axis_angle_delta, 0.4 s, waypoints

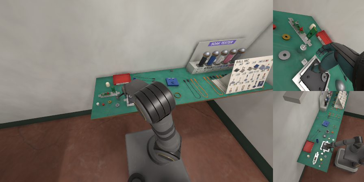R 466 155 866, -1 -1 -100, 98 17 -1, 44, tips 12 11 105, 20 68 105, 5 68 105. Base. Camera 14 145 1461, 62 -12 -78, -18 -98 0

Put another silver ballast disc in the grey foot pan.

position: -2.9 6.4 -1.3; rotation: 0.02 -0.01 1.00 25.8; gripper: 4.4; thumb: 0.0 0.0 0.0; index: 0.0 0.1 0.0; middle: 0.0 0.0 0.0
base: 0.0 0.0 0.0
